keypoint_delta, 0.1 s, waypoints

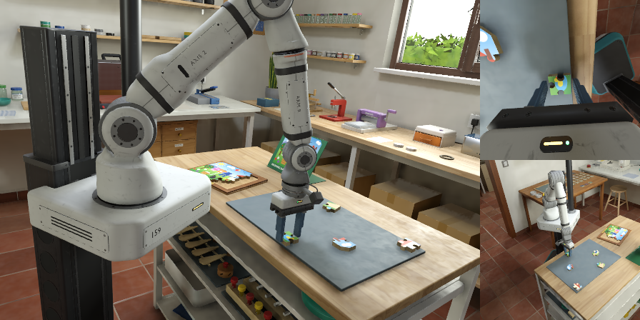R 168 479 851, 0 100 0, -85 0 -53, 50. Base. Camera 507, 2 31 95, 100 -8 0

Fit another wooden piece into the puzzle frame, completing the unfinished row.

R500500500466500479534500521 B501500500
